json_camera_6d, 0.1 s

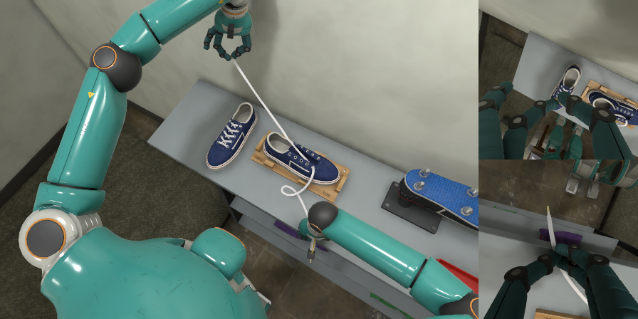R 219 230 862, 11 42 90, -96 -20 21, 0, tips 0 -4 144, 12 3 146, -12 3 146. L -21 -291 781, -6 32 94, 98 19 0, 30, tips 0 8 144, 12 -72 147, -12 -6 145. Base. Camera 1693, -10 -42 -90
{"right": {"position": [0.219, 0.230, 0.862], "rotation": [-0.264, 0.885, -0.382, -0.958, -0.196, 0.208], "gripper": 0.000, "thumb": [0.000, -0.004, 0.144], "index": [0.012, 0.003, 0.146], "middle": [-0.012, 0.003, 0.146]}, "left": {"position": [-0.021, -0.291, 0.781], "rotation": [0.176, -0.928, 0.329, 0.982, 0.187, 0.003], "gripper": 0.030, "thumb": [0.000, 0.008, 0.144], "index": [0.012, -0.072, 0.147], "middle": [-0.012, -0.006, 0.145]}, "base": [0.000, 0.000, 0.000]}

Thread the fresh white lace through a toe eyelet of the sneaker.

{"right": {"position": [0.219, 0.230, 0.862], "rotation": [-0.264, 0.885, -0.382, -0.958, -0.196, 0.208], "gripper": 0.000, "thumb": [0.000, 0.002, 0.142], "index": [0.012, -0.001, 0.144], "middle": [-0.012, -0.001, 0.144]}, "left": {"position": [-0.021, -0.291, 0.781], "rotation": [0.176, -0.928, 0.329, 0.982, 0.188, 0.003], "gripper": 0.029, "thumb": [0.000, 0.007, 0.144], "index": [0.012, -0.072, 0.146], "middle": [-0.012, -0.005, 0.145]}, "base": [0.000, 0.000, 0.000]}
